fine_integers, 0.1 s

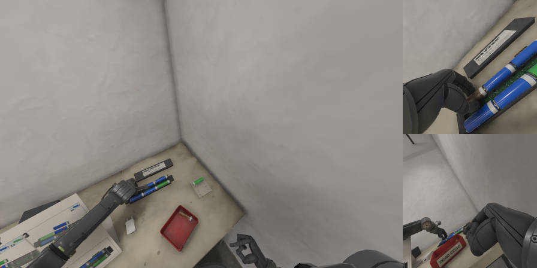R 212 -137 84, 31 95 -8, 90 -26 34, 0, tips 17 37 68, 15 37 103, 5 36 63, -8 34 56, -19 33 50. L 507 276 18, 0 0 -100, -93 -37 0, 17, tips 13 -24 105, 20 -54 106, 5 -54 106, -8 -34 56, -18 -32 50. Base. Camera 134 -12 703, 74 -11 -67, -15 -99 0
21221,-13663,8439,-13601,-14079,-16158,0,1733,3651,6776,1510,3705,10346,515,3628,6276,-839,3352,5575,-1889,3286,4987,50717,27596,1761,-26004,17622,42,1738,1295,-2421,10477,1980,-5429,10566,517,-5408,10618,-807,-3395,5553,-1791,-3243,5015,0,0,0

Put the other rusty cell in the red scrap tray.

21208,-13685,8436,-13598,-14070,-16159,0,1737,3718,6789,1497,3808,10353,517,3627,6269,-837,3351,5567,-1863,3233,5043,50688,27581,1762,-26007,17625,45,205,1295,-2975,10325,1966,-5153,10539,517,-5073,10407,-810,-3403,5507,-1738,-3226,4968,-14,-6,-1
